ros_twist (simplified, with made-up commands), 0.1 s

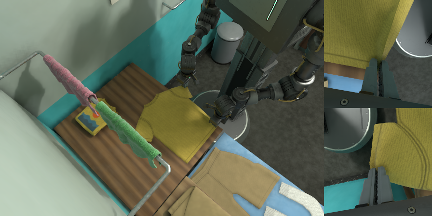R 286 -133 789, -1 0 -100, 98 21 -1, 2. L 302 156 786, 0 0 -100, -98 -21 0, 5. Base. Camera 792 385 1882, -25 -39 -89, -82 58 -2

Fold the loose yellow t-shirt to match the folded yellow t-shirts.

right_twist: {linear: {x: 0.000, y: 0.000, z: 0.000}, angular: {x: 0.00, y: 0.00, z: 0.00}}
right_gripper: {position: 0.005}
left_twist: {linear: {x: -0.009, y: -0.001, z: -0.001}, angular: {x: 0.00, y: 0.00, z: 0.00}}
left_gripper: {position: 0.007}
cmd_vel: {linear: {x: 0.000, y: 0.000}, angular: {z: 0.00}}
